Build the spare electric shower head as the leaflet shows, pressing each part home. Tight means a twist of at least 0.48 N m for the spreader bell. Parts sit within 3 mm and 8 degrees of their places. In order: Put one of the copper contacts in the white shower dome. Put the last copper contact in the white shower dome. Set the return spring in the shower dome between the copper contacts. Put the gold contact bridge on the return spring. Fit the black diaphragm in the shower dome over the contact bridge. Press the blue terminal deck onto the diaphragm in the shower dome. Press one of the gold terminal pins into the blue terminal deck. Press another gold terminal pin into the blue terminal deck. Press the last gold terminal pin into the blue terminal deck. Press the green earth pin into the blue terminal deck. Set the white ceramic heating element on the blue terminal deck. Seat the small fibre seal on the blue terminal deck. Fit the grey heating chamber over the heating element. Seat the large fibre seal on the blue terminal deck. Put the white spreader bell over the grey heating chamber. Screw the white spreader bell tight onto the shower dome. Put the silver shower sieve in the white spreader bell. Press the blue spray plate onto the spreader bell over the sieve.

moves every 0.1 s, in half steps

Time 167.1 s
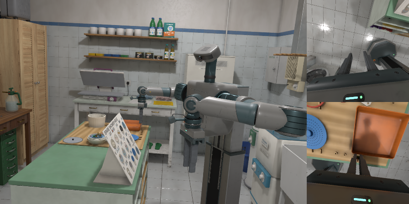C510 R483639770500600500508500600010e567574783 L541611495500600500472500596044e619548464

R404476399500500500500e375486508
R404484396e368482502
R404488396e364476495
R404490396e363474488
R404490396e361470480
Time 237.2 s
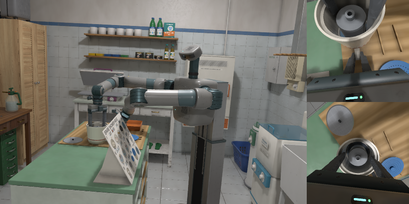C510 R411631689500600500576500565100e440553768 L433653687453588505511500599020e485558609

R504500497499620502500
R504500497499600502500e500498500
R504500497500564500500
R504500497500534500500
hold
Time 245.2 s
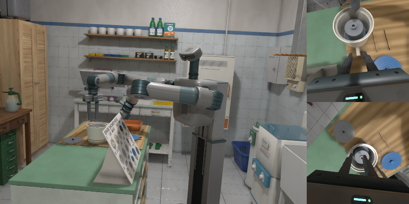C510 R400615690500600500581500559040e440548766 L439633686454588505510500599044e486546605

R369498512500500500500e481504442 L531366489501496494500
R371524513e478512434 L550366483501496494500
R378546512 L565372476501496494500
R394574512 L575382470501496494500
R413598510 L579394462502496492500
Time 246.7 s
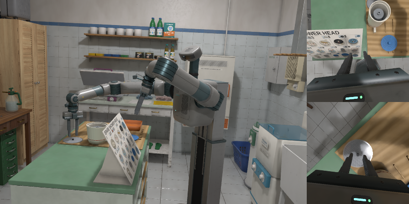C510 R368648693500600500581500559040e434565745 L481589641470595503497496600044e516515559

L570494367500490487500e602520384
L568496366501490485500e608526390
L568500366501490485500e615532394
L567502366500490487500e620536401
L567504366500490487500e625540410
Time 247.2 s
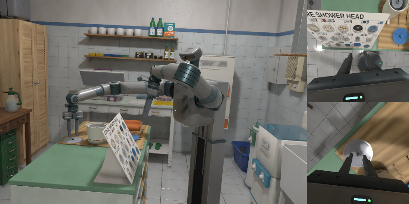C510 R368648693500600500581500559040e434565746 L494588614479598503490495599044e539519536

L567504366499490486500e624544419
L567506366499490486500e629544428
L567506366499490486500
L564506366498490487500
L564508366499490488500
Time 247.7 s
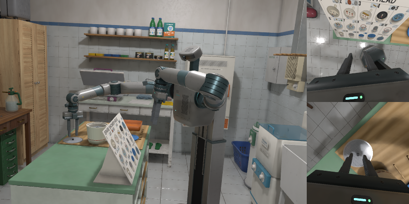C510 R368648693500600500581500559040e434565745 L506589587487599502483496598044e566528521

L564512366498490487500e623550464
L566514367498490487500e619550472
L565518369498492487500e612548480
L564524371497492489500e607550486
L558534377498492490500e597548492
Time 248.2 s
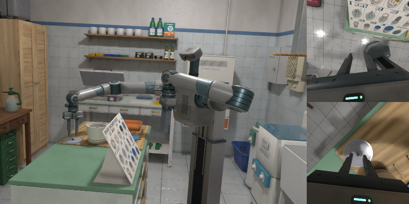C510 R368648693500600500581500559040e434565745 L519593560495600501477498597044e591539515

L554546390498492492500
L539562419498494492500
L523574451
L511582479497498496500
L506578494
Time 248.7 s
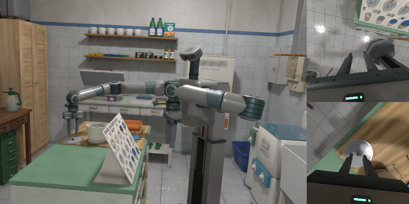C510 R368648693500600500581500559040e434565745 L525605547499600501473499596044e604547514

L503556499
hold
hold
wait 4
R501498503 L501498503
L500498504
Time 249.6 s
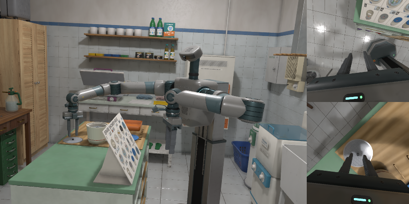C510 R368648693500600500581500559040e434565745 L525612547499600500473500596044e604550514

hold
R503500504
hold
hold
hold
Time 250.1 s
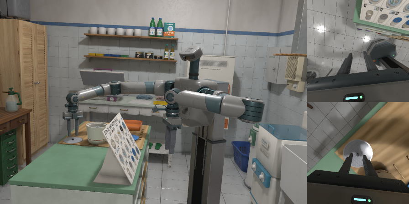C510 R368648694500600500581500559040e434565746 L525612547499600500473500596044e604550514

R502514501500500500494
R503530499
R503540499
R502536501
R502522501
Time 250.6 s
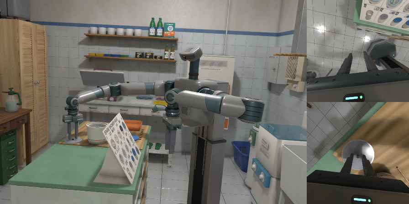C510 R368653693500600500581500559034e434568744 L525612547499600500473500596044e604550514

hold
hold
hold
R501498503499500502466
hold
hold
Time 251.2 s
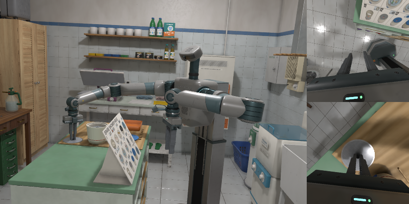C510 R368655693499600500581500559010e434569745 L525612547499600500473500596044e604550514

R504498502500500500500
hold
hold
R502468501
R502436501500498500500
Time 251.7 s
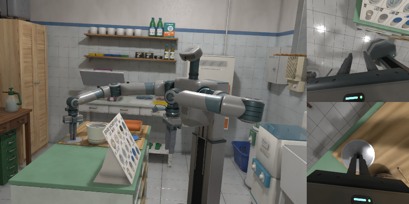C510 R368654693500600500581500559010e434568745 L525612547499600500473500596044e604550514

R504400500
R511380501500496500500
R517370498500494500500
R524366497501494498500
R537370495501492498500
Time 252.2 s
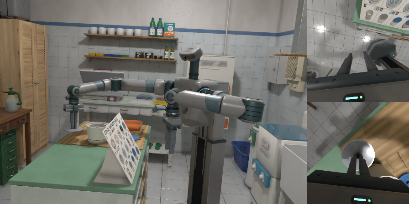C510 R370631693499600500579501561010e435557749 L525612547499600500473500596044e604550514

R550376490501492498500e509432521
R573392486500490500500e512442533
R590410484501488498500e514454537
R611442479499486497500e514470541
R621470476499484497500
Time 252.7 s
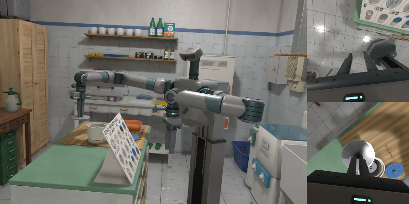C510 R384611690499600500574501567010e437546757 L525612547499600500473500596044e604550514

R629498473499484497500
R631514474499484497500
R631524474499484497500
R629530475499484497500
R609536478499486497500
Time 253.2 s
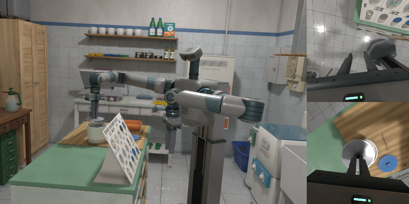C510 R409612684498600500566501575010e440546764 L525612547499600500473500596044e604550514

R584538483499490497500
R552530491
hold
hold
hold
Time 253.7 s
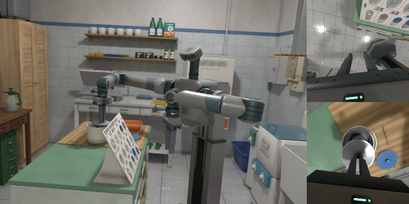C510 R420618682500600500563500578010e440548765 L525612547499600500473500596044e604550514

hold
R483504516
R466512530
R452518540
R453520541
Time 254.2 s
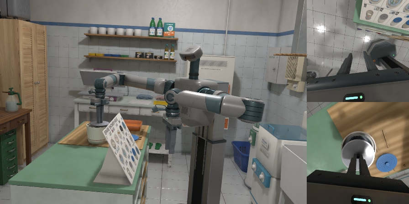C510 R415620686500600500563500578010e440549767 L525612547499600500473500596044e604550514

R466520530
R482520517
R494518506e499502497
R500516500
R502514501
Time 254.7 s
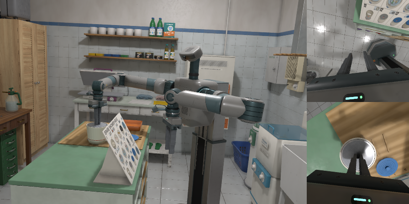C510 R411624689500600500563500578010e441551769 L525612547499600500473500596044e604550514

R502514501
R504510502
R502506501
hold
hold
R502502501500500500512
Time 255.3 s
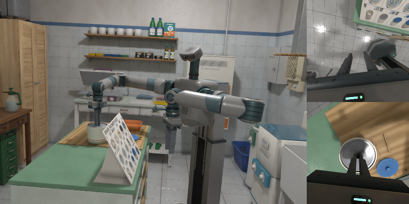C510 R412625689500600500563500578010e441552769 L525612547499600500473500596044e604550514

hold
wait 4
R501496503 L501496503
R501488503e497490496 L501488503e493484501
R502474501e497478496 L501474503e493472501
R502460501e498462495 L502460501e494456499
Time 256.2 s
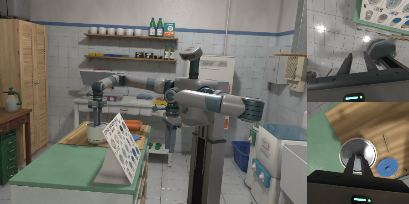C510 R411624689500600500563500578022e441550769 L525611547499600500473500596044e604548514

R504448502e498450495 L504448502e494446499
R502436501e498442495 L504436502e494440499
R502424501e498436495 L504426502e493436501
R502428501e498438495 L502428501e493436501
R501434503e498440495 L502434501e493440501
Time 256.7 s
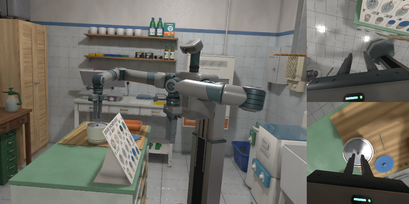C510 R412612689500600500563500578022e441539769 L525598547499600500473500596044e604537514

R503440504e498444495 L502440501e491442500
R501440503e498444495 L502440501e492442498
R502440501e498444495 L501440503e492440498
R502442501e498442495 L501440503e494440499
R504440502e498440495 L501438503e494438499
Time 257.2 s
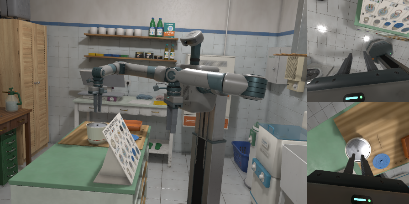C510 R411601689500600500563500578022e441527769 L525587547499600500473500596044e604525514

R504438502e498440495 L502436501e494438499
R502436501e498440495 L502436501e494438499
R502436501e498440495 L504436502e494438499
R501438503e498440495 L504438502e494438499
R501438503e498440495 L504440502e494438499
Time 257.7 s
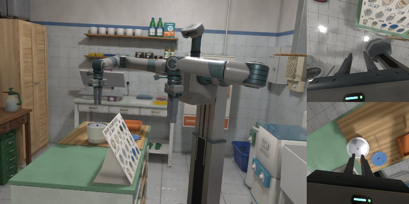C510 R412588689500600500563500578022e441514769 L525575547499600500473500596044e604512514

R501442503e498442495 L502444501e494440499
R502452501e498448495 L502452501e494444499
R504466502e498462495 L501466503e494458499
L501480503
hold
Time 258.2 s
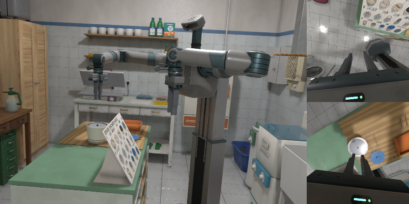C510 R412579689500600500563500578022e441505769 L525565547499600500473500596044e604502514

hold
hold
hold
R525522513500496500534
R548552525500492500500
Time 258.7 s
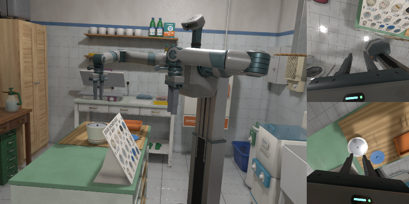C510 R412579689500600500563500578037e441505769 L525565547499600500473500596044e604502514

R572582540500488500500
R584596547500486500500
R589602549500484500500
R594604550500482500500
R594606550500482500500e525546543
